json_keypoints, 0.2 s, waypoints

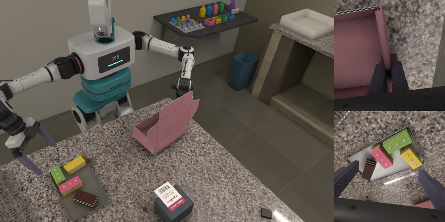R 411 -541 180, 27 25 -93, -67 74 0, 128. L 535 119 41, -1 -2 -100, 0 100 -2, 9. Base. Camera 1174 -690 1044, -50 55 -67, 70 71 6
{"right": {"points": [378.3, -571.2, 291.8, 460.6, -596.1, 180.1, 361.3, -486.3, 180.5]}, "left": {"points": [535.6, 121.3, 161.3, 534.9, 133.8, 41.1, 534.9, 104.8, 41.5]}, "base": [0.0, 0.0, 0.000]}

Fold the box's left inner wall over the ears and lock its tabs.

{"right": {"points": [380.9, -559.9, 292.4, 456.0, -569.9, 180.6, 364.0, -486.7, 180.1]}, "left": {"points": [534.8, 123.3, 152.2, 534.0, 131.3, 32.1, 534.0, 111.3, 32.4]}, "base": [-0.1, -0.1, 0.000]}
